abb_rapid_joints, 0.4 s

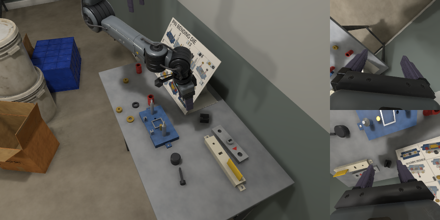R joints 3 -1 40 84 -32 -80 -28, 406 -433 175, 16 6 -99, -34 94 1, 64. L joints -50 10 -7 134 -3 -84 -13, 151 220 255, 0 0 -100, 48 88 0, 94. Torso joints 771. Base. Camera 337 -1031 818, -2 65 -76, 100 2 -1
T_ROB_R: MoveAbsJ [2.7,-1.5,40.0,84.5,-32.2,-79.5,-28.0], vmax, fine, tool0;
T_ROB_R: g_MoveTo 63.7;
T_ROB_L: MoveAbsJ [-49.9,9.6,-7.5,134.3,-3.3,-83.9,-13.1], vmax, fine, tool0;
T_ROB_L: g_MoveTo 94.0;
Set_torso [771.0];
Set_base [0.0,0.0,0.0];

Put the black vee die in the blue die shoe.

T_ROB_R: MoveAbsJ [7.6,0.8,40.9,77.8,-41.1,-79.2,-37.2], vmax, fine, tool0;
Set_base [0.0,-0.1,0.0];
